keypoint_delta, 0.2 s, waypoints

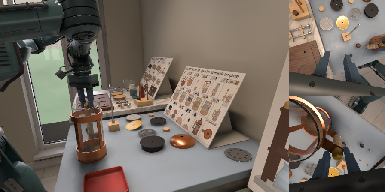R -238 196 700, 0 100 1, -89 0 46, 31. L -275 56 921, 41 91 -9, -23 1 -97, 32. Base. Camera 367, -1 24 97, 100 6 0

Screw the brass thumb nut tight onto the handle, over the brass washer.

R500500500507499524495500475 L500500500 B500500500
